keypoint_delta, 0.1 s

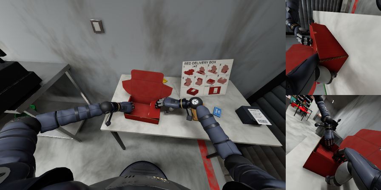R 129 575 368, -41 90 13, -86 -43 27, 61, tips 15 9 124, 21 85 125, 4 86 125, -12 84 122, -28 87 109. L -114 624 418, -1 73 68, -99 -11 11, 4, tips 14 -42 123, 21 -60 123, 4 -61 124, -12 -60 121, -27 -63 109. Base. Camera 648, 0 75 66, 100 0 0

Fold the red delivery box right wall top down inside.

R489506511526501488525523480t500503500i500498500m500499500r500495500l500495500 L493512499510494505501493506t505468482i499513495m501506497r501505498l500499500 B500500500
